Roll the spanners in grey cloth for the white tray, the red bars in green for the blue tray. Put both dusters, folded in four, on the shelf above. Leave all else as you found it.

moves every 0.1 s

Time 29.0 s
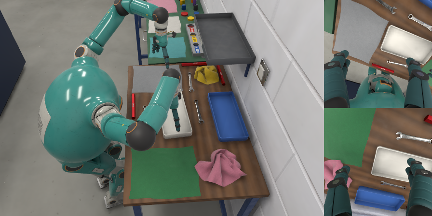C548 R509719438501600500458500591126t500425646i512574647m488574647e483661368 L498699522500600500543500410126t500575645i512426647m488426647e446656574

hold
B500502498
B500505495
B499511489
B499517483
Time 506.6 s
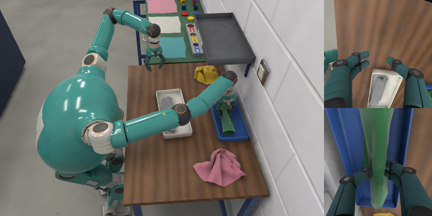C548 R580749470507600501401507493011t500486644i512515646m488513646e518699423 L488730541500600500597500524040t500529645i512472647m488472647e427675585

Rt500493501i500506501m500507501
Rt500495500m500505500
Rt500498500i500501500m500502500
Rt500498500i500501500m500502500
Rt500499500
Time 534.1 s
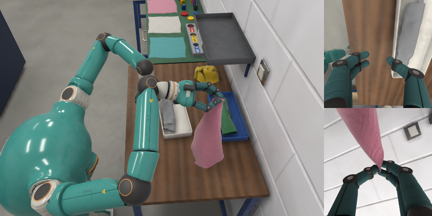C548 R546650396595531506505468595000t500494643i512507645m488506645e481665327 L481730466500600500600500507040t500529645i512472647m488472647e429675520

R503500511 B496493497
R502499510500499500500 B497494497
R503500510 B497494497
R503500508 B497495498
R501500506 B497496499
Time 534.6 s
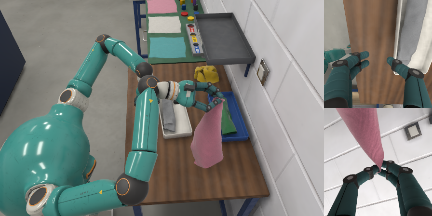C548 R547650396595531506505468595000t500494643i512507645m488506645e479665327 L480730462500600500600500506040t500529645i512472647m488472647e429675516

R501500505 B498497499
R501500504 B499498498
R501500502 B499498499
R501500501
hold
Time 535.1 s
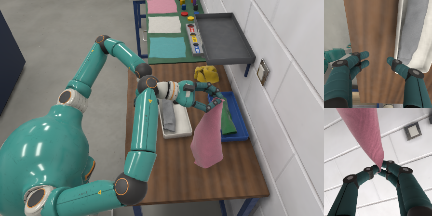C548 R546650396595531506505468595000t500494643i512507645m488506645e478665327 L480730461500600500600500506040t500529645i512472647m488472647e429675515

hold
hold
hold
hold
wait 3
R497500499 L505496498495499499500
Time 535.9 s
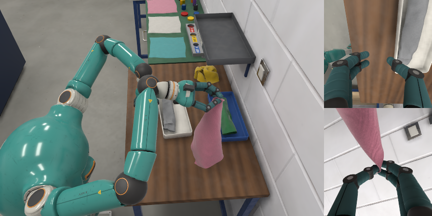C548 R546650396595531506505468595000t500494643i512507645m488506645e478665327 L480730461500600500600500506040t500529645i512472647m488472647e429675515

R494499497 L510493495490497498500
R491498496 L513491494487496497500
R490499496 L514490493485496497500
R489499496 L515488492483496496500
R489499496 L516488492483496496500t500499500i500501500m500501500
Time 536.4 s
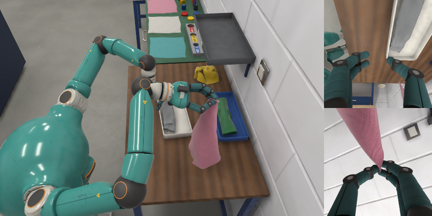C548 R541649394595531506505468595000t500494643i512507645m488506645e478665325 L488725456507596473599497513040t500529645i512472647m488472647e425677517

R490498496 L516489492484496497500
R490498496 L516489492484496497500
R490499496 L515490492484495496500
R490499496 L515489493483495496500t500499500i500501500m500501500
R489499496 L515489492483496496500
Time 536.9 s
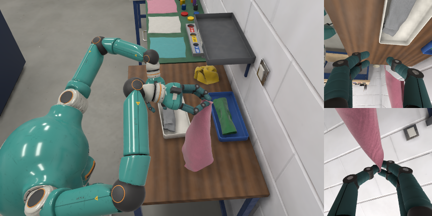C548 R535648392595531506504468595000t500494643i512507645m488506645e477664322 L497718451516583446597496523038t500528645i512473647m488473647e423679518

R490498495 L516489492484496496500
R490498495 L515490492484496497500
R490499496 L515490492483496497500t500499500i500501500m500501500
R490499497 L515490492484496496500
R490499496 L515490492484495496500
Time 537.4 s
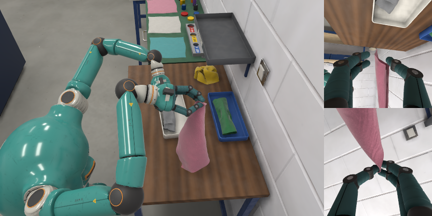C548 R530647390595531506504468595000t500494643i512507645m488506645e476663320 L505712446525562426595498531035t500527645i512474647m488474647e422681519

R491499496 L514491493486496497500
R493499496 L511493494488497498500
R496499498 L506496496493498498500
L502498499
hold
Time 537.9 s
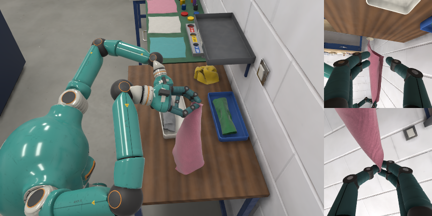C548 R527647388595531506505468594000t500494643i512507645m488506645e476662318 L509709444531550419594499535035t500527645i512474647m488474647e422682520

hold
hold
hold
hold
hold
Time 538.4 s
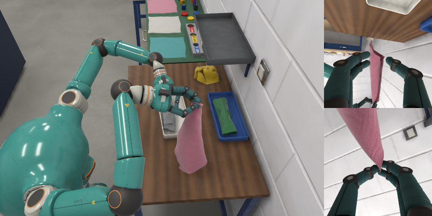C548 R527647388595531506505468595000t500494643i512507645m488506645e476662318 L509709444530550419594499535035t500527645i512474647m488474647e422682520

hold
hold
hold
hold
hold
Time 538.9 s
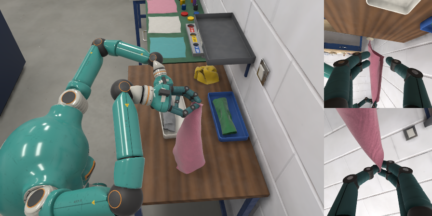C548 R527647388595531506505468595000t500494643i512507645m488506645e476662318 L509709444530550419594499535035t500527645i512474647m488474647e422682520

hold
hold
hold
hold
hold
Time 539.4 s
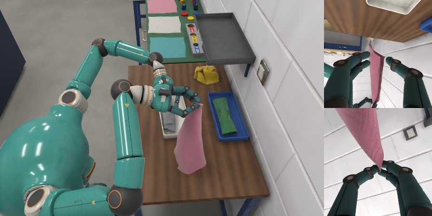C548 R527647388595531506505468595000t500494643i512507645m488506645e476662318 L509709444530550419594499535035t500527645i512474647m488474647e422682520

hold
hold
hold
hold
hold
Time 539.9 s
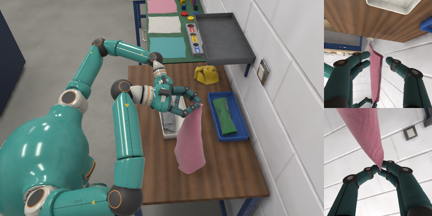C548 R527647388595531506505468595000t500494643i512507645m488506645e476662318 L509709444530550419594499535035t500527645i512474647m488474647e422682520

hold
hold
hold
hold
hold
hold
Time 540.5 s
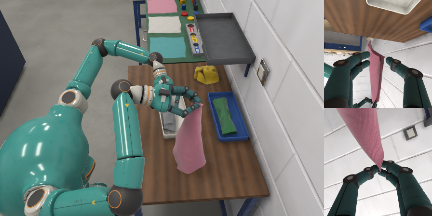C548 R527647388595531506505468595000t500494643i512507645m488506645e476662318 L509709444530550419594499535035t500527645i512474647m488474647e422682520

L503499494499500500500
L507498489m500501500
L511498485499500500500t500496499i500503499m500504499e514495494
L513497483498500499500t500499500i500501500m500501500
L514496481498501499500t500496499i500503499m500503499
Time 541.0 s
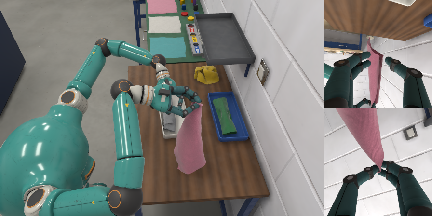C548 R527647388595531506505468595000t500494643i512507645m488506645e476662318 L513708438530548418594500535031t500525645i512476646m488477646e427681517

L514497481498500499500t500500501i500501500m500500501
L513496481498500499500t500498500i500502500m500502500
L513496481498500499500t500500501m500500501
L513497481498500500500
L514497481498500500500i500499500m500501500
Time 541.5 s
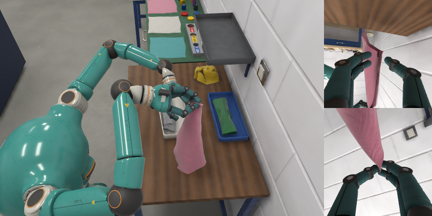C548 R527647388595531506505468595000t500494643i512507645m488506645e476662318 L521706428530545416594500534029t500524646i512478646m488477647e437681513

L513497481498500499500i500500501
L513497482498500499500t500499499i500499500
L513497482498500499500t500499500i500502501
L513496482498500499500i500501500
L512497484498500499500t500496499i500503499m500503499e513497489
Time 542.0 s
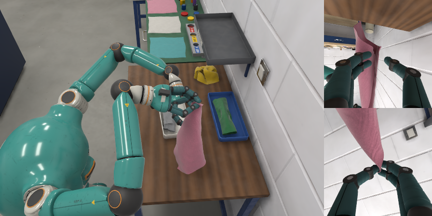C548 R527647388595531506505468595000t500494643i512507645m488506645e476662318 L528704417530542414594500533028t500523646i512478647m488478647e446681507

L509498487t500499500i500501500m500501500
L505498493
L502499498
hold
hold
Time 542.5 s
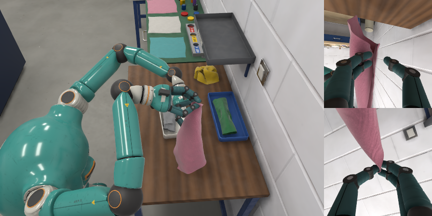C548 R527647388595531506505468595000t500494643i512507645m488506645e476662318 L530704414531540414594500534026t500522646i512479647m488479647e449680504

L501502496i500501500m500501500
L503504493t500499500
L504506490i500501500
L505507490
L505506489t500499500i500501500m500501500
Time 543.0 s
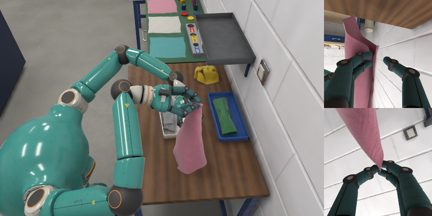C548 R527647388595531506505468595000t500494643i512507645m488506645e476662318 L532707410531541414594500533024t500521646i512480647m488480647e452681502

L505505490
L504505490i500501500
L503504492
L503504492
L503504492
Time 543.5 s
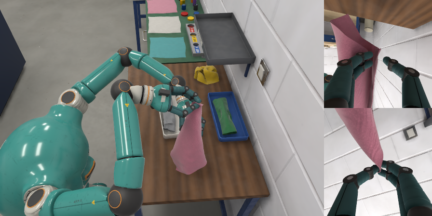C548 R527647388595531506505468595000t500494643i512507645m488506645e476662318 L534709405531541414594500534022t500520645i512481647m488481647e456682499

L502504492
L502503493
L501502495
hold
hold
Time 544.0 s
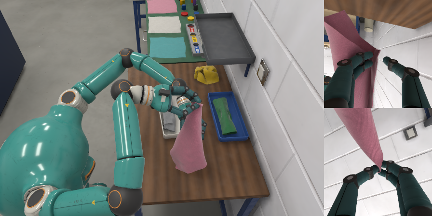C548 R527647388595531506505468595000t500494643i512507645m488506645e476662318 L535710402531541414594500534022t500520645i512481647m488481647e457682497

hold
hold
hold
hold
hold
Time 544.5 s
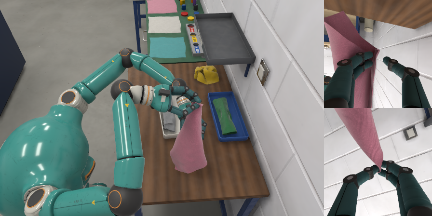C548 R527647388595531506505468595000t500494643i512507645m488506645e476662318 L535710402531541414594500534022t500520645i512481647m488481647e457682497

hold
hold
hold
hold
hold
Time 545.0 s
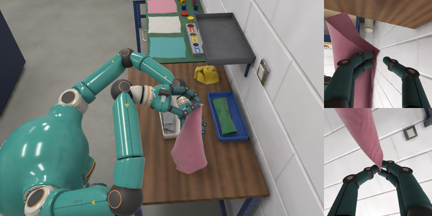C548 R527647388595531506505468595000t500494643i512507645m488506645e476662318 L535710402531540414594500534022t500520645i512481647m488481647e457682497

hold
hold
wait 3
Li500501500
L499500500t500496499i500503499m500503499
L498500499t500497500i500504500m500504500
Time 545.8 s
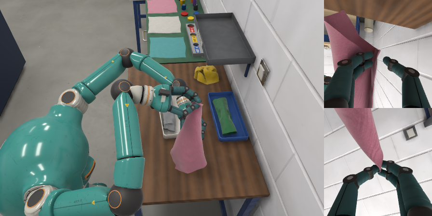C548 R527647388595531506505468595000t500494643i512507645m488506645e476662318 L535710402531540414594500534021t500520645i512482647m488481647e457682498

L498500499t500498499i500502499m500502499
L498500499t500495499i500504499m500504499
Lt500496500i500505500m500504500
L498500500t500497501i500503501
Lt500497501i500503501m500503501
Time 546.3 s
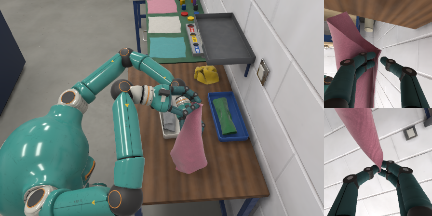C548 R527647388595531506505468595000t500494643i512507645m488506645e476662318 L534710402531540414594500534011t500514645i512487646m488486646e457682498

L499500500t500496500i500504500m500504500
Lt500495500i500505500m500504500
Lt500495500i500505500m500505500
Lt500496500i500505500m500504500
Lt500495500i500505500m500505500
